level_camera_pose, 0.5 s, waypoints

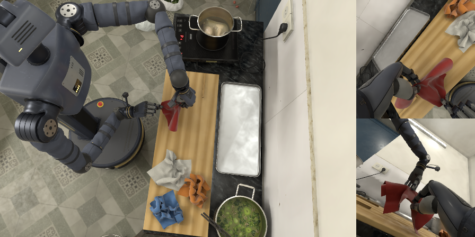R -78 1175 437, 96 27 3, 27 -96 -3, 0, tips 15 39 126, 16 52 126, 7 45 63, -10 43 56, -22 42 51. L 19 1109 434, -39 91 14, -85 -42 31, 1, tips 16 -40 123, 21 -55 124, 4 -57 125, -13 -53 122, -28 -54 109. Base. Camera 2007, 1 95 31, 100 -1 0
R480794359596527503527404497000t500500500i500500500m500500500r500500500l500500500 L505777358461591514415458531001t500500500i500500500m500500500r500500500l500500500 B500500500

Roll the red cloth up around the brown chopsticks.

R485793359597522502523403497000t501517494i502488496m500499501r499500501l501499501 L505774358461591514415458532000t501493498i499503499m500502499r500501500l500499500
